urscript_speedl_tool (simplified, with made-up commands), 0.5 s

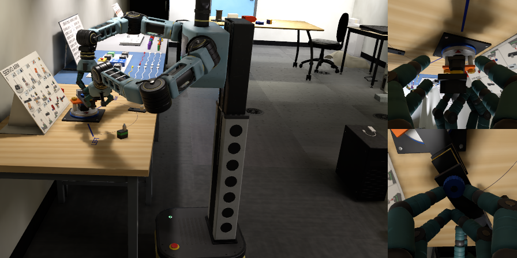R -430 508 1660, 0 100 -9, 100 0 1, 16, tips 17 -13 130, 19 19 130, -19 3 131, -19 -6 131. L -377 527 1595, -28 71 65, -92 0 -39, 54, tips 19 35 131, 19 -35 131, -19 -35 131, -19 35 131. Base. Camera 674, 2 37 93, 100 -6 0

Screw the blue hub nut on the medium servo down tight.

right: speedl(in_tool([0.002, -0.002, 0.000, 0.01, 0.01, 0.09]), a=5)
right: rq_move(251)
right: set_thumb([0.000, 0.000, 0.000])
right: set_index([0.000, 0.000, 0.000])
right: set_middle([0.000, 0.000, 0.000])
right: set_ring([0.000, 0.000, 0.000])
left: speedl(in_tool([0.000, 0.000, 0.000, 0.00, 0.00, 0.00]), a=5)
left: rq_move(131)
left: set_thumb([0.000, 0.000, 0.000])
left: set_index([0.000, 0.000, 0.000])
left: set_middle([0.000, 0.000, 0.000])
left: set_ring([0.000, 0.000, 0.000])
set_base([0.000, 0.000, 0.000])
